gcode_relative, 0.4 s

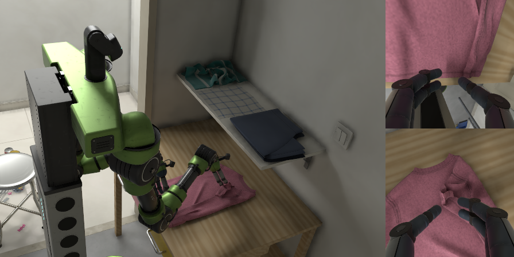R 615 30 827, 47 -20 -86, -33 -94 4, 28, tips 0 -23 146, 12 22 147, -12 22 147. L 316 50 823, 2 -37 -93, 11 -92 37, 28, tips 0 23 145, 12 -22 147, -12 -22 146. Base. Camera -272 -1109 2104, 42 70 -58, 89 -45 10

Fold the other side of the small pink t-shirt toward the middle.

T1 G91 G1 X-29.6 Y-16.8 Z3.4 A2.9 B2.3 C2.2 S27.5
T2 G91 G1 X16.1 Y54.3 Z5.1 A5.1 B-1.6 C0.8 S27.5
